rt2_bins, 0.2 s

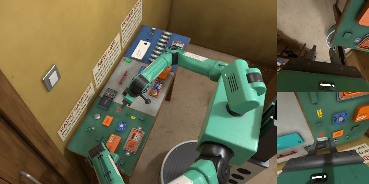R 578 -5 84, 38 19 -91, -3 98 19, 35. L 439 367 81, -38 4 -92, 0 -100 -4, 46. Base. Camera 232 625 1240, 22 -52 -82, -92 -39 0

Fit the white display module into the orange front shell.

0 100 161 128 132 132 129 181 128 128 128 128 128 128 148 128 128 128
